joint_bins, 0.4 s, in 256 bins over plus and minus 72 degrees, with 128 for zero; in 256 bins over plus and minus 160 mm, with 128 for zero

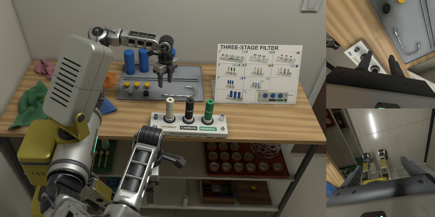R joints 132 44 -94 118 -52 98 -105, 309 -143 1112, 0 0 -100, 0 -100 0, 110. L joints 5 113 -4 102 -67 87 142, 347 469 1016, 0 -1 -100, 73 68 -1, 48. Torso joints 366. Base. Camera 343 -675 1938, 0 72 -69, 100 1 1

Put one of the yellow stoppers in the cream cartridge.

128 128 128 128 128 128 128 255 165 139 70 129 131 112 132 110 128 128 128 128
